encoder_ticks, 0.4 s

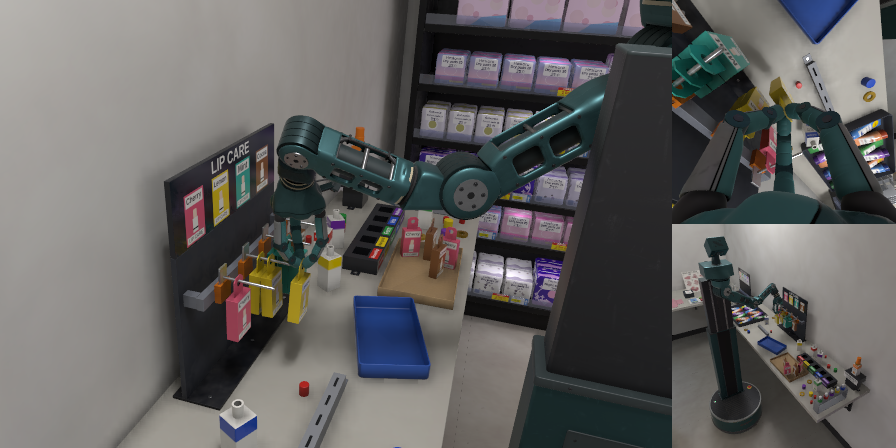R joints -110 49 62 -39 -103 -113, -40 524 246, 0 -7 -100, -86 -50 3, 0, tips 0 -8 151, 9 5 153, -6 4 151. Torso joints 832. Base. Camera -860 232 708, 88 25 -41, 29 -96 5
799,2602,2757,1602,878,757,0,0,-8,151,9,5,153,-6,4,151,832,0,0,2048

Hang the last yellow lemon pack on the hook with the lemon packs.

811,2676,2601,1622,909,789,0,0,-1,148,-4,-2,146,3,-2,145,832,0,0,2048
